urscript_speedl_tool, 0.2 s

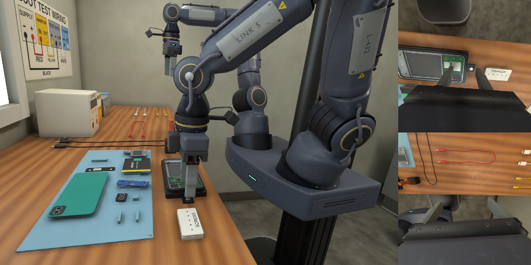R -122 15 942, 0 100 0, -32 0 95, 110. L -8 232 417, 0 100 0, 22 0 -97, 53. Camera 1085, 2 27 96, 100 -7 0

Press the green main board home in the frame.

speedl(in_tool([0.000, 0.000, 0.000, 0.00, 0.00, 0.00]), a=5) # right
rq_move(0) # right
speedl(in_tool([-0.004, 0.001, 0.017, 0.00, 0.00, 0.00]), a=5) # left
rq_move(132) # left
